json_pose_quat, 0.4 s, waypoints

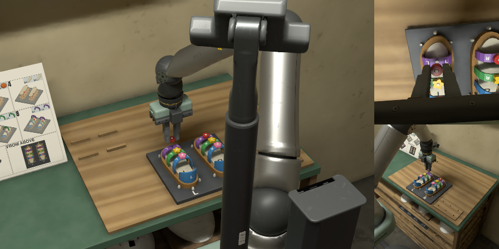R 508 25 111, 0 0 -100, 0 -100 0, 18. Base. Camera -688 532 1141, 72 -33 -61, -42 -91 -1
{"arm": {"position": [0.508, 0.025, 0.111], "rotation": [0.000, 1.000, 0.001, 0.002], "gripper": 0.018}, "base": [0.000, 0.000, 0.000]}

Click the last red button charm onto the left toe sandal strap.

{"arm": {"position": [0.507, 0.025, 0.100], "rotation": [0.000, 1.000, 0.001, 0.003], "gripper": 0.000}}
